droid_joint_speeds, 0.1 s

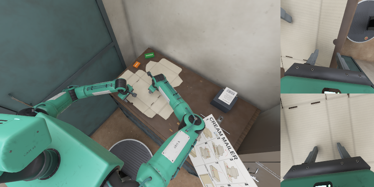R joints 65 14 -90 67 77 -59 -26, 657 18 39, 6 30 -95, 98 -20 0, 66. L joints 35 32 -57 108 44 -97 -43, 497 140 65, 6 -2 -100, -98 20 -6, 60. Torso joints 805. Base. Camera 223 -277 1004, 32 34 -88, 51 -85 -14

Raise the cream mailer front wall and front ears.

[0.00, 0.00, 0.00, 0.00, 0.00, 0.00, 0.00, 0.39, -0.02, -0.04, -0.05, -0.16, -0.06, 0.13, -0.06, 0.45, 0.001, 0.000, 0.000, 0.00]
